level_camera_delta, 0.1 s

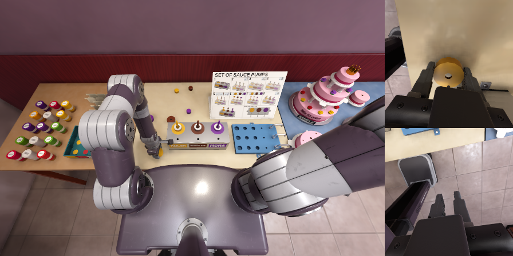R 413 567 133, 0 100 0, 100 0 0, 21. L -198 854 297, 0 100 -1, 11 1 99, 53. Base. Head 0 62. Camera 885, 0 88 47, 100 0 0

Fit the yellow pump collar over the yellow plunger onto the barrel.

R500500500 L501457502500500500496
